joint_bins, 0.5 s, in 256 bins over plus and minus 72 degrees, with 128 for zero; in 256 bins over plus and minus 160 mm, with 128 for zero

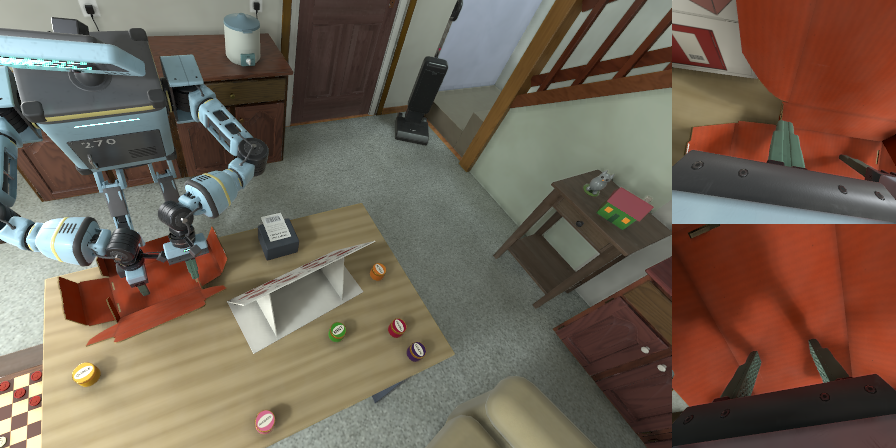R joints 99 15 -88 80 74 -85 -24, 525 -40 15, 0 -1 -100, 100 0 0, 68. L joints 106 26 -87 92 60 -81 68, 602 110 96, 38 1 -93, 3 -100 0, 0. Torso joints 403. Base. Camera 1197 116 1075, -49 40 -78, 44 88 17

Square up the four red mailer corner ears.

128 127 128 127 128 128 128 158 126 129 127 131 126 129 131 0 128 128 128 128
